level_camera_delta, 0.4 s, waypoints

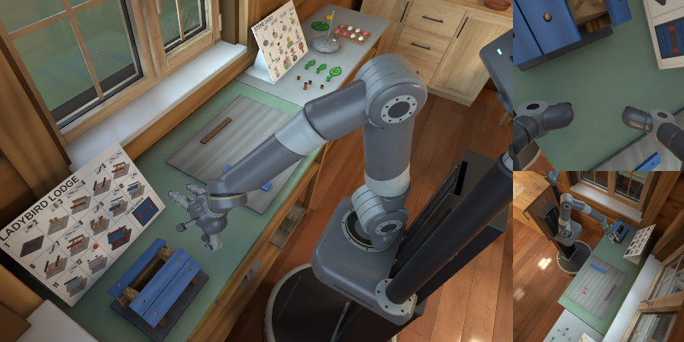R -134 862 520, -34 92 20, -52 -36 78, 48, tips 0 -37 158, 30 124 157, 0 34 160, -30 125 157. Base. Camera 1025, 3 75 66, 100 -4 0

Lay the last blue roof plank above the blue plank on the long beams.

R553525621477548492501t500500500i500500500m500500500r500500500
